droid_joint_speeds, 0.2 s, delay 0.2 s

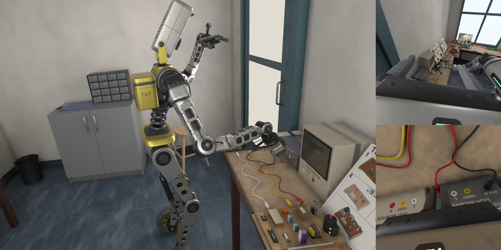R joints 11 34 -7 91 26 -69 18, 507 -387 55, 50 -9 -86, 19 98 0, 11. L joints 63 39 -13 110 -64 73 -24, 390 101 588, 10 -99 -12, -98 -8 -16, 110. Torso joints 458. Base. Camera -144 -1227 666, 21 90 -37, 96 -26 -9

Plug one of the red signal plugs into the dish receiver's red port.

[0.08, -0.01, -0.02, -0.08, 0.01, 0.00, -0.03, 1.00, 0.00, 0.00, 0.00, 0.00, 0.00, 0.00, 0.00, 0.00, 0.000, 0.000, 0.000, 0.00]
